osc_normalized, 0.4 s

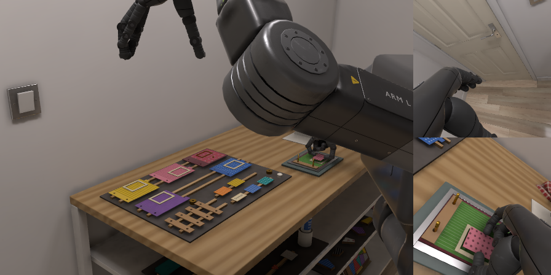R 46 -708 18, 5 12 -99, 81 -59 -3, 18, tips 17 24 106, 17 70 107, 6 44 65, -10 43 57, -22 41 52. L 465 82 531, 0 0 -100, -100 0 0, 96, tips 15 12 123, 21 -106 124, 4 -106 125, -13 -107 122, -28 -104 102. Base. Camera 331 787 646, 8 -93 -35, -100 -9 0

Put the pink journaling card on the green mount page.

[0.000, 0.006, -0.025, 0.012, -0.030, -0.028, 0.94, 0.000, 0.000, 0.000, 0.000, 0.000, 0.000, 0.000, 0.000, 0.000, 0.000, 0.000, 0.000, 0.000, 0.000, 0.000, 0.000, 0.000, 0.000, 0.000, 0.000, 0.000, -1.00, 0.000, 0.000, 0.000, 0.000, 0.000, 0.000, 0.000, 0.000, 0.000, 0.000, 0.000, 0.000, 0.000, 0.000, 0.000, 0.000, 0.000, 0.000]
